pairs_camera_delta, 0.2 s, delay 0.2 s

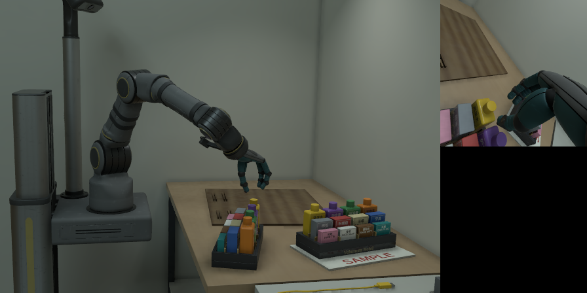R 85 101 1367, 8 96 28, 85 -21 49, 31, tips 12 18 105, 18 61 105, 4 61 106. Base. Camera 470, 2 -99 -16

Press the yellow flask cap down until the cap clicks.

position x=+2 y=+10 z=+19 rotation rx=+3.2 ry=+11.1 rz=-1.3 grip=-1 thumb thumb_x=+0 thumb_y=+0 thumb_z=+0 index index_x=+0 index_y=-1 index_z=+0 middle middle_x=+0 middle_y=+0 middle_z=+0 | base forward=+0 left=+0 turn_left=+0.0
